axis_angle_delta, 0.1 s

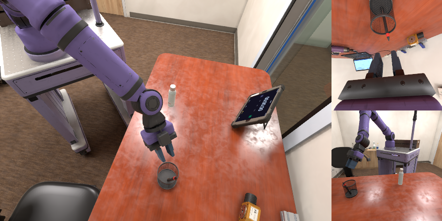R 999 147 952, 61 0 -79, -1 100 -1, 24. Camera 1168 19 1485, -48 34 -81, 53 85 4

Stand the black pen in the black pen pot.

done
